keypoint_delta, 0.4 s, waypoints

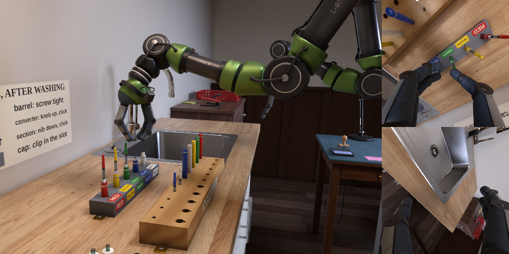R 257 165 1353, -56 70 44, -54 -72 44, 126, tips 0 -75 146, 12 74 147, -12 74 147. L -146 205 878, 0 100 0, -84 0 -55, 15, tips 0 17 146, 12 -15 147, -12 -15 146. Base. Camera 365, 0 20 98, 100 -2 0

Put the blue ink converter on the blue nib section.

R502500499500499501501499501i500500500m500500500 L566517434510501510492501493t500495498i500504499m500504499 B500500500
